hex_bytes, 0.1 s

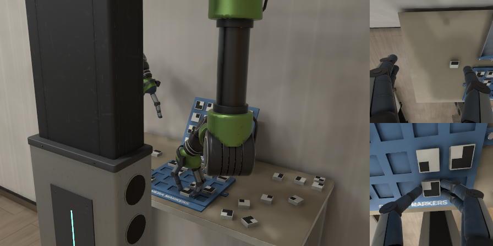R 25 604 1095, 0 100 1, 85 1 -53, 37, tips 0 -27 145, 12 27 146, -12 27 146. L -153 474 1551, 0 100 -1, 78 0 -63, 126, tips 0 75 145, 12 -74 147, -12 -74 147. Base. Camera 632, 1 32 95, 100 -3 0

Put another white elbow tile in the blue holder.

8028037CE800800800B1E800800800800800800800800800800800800800800800000800800800800800800800800800800800800
